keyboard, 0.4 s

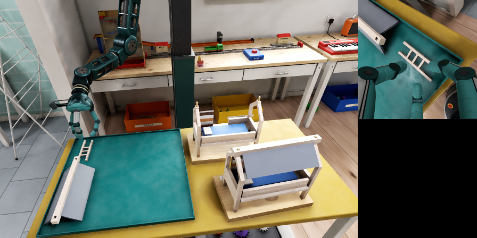R -391 556 640, 5 84 -54, -8 54 83, 43, tips 0 -30 153, 26 15 153, -26 15 153. Base. Camera 619, -2 61 79, 100 4 0

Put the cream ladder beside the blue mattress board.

> f19 s1 x1
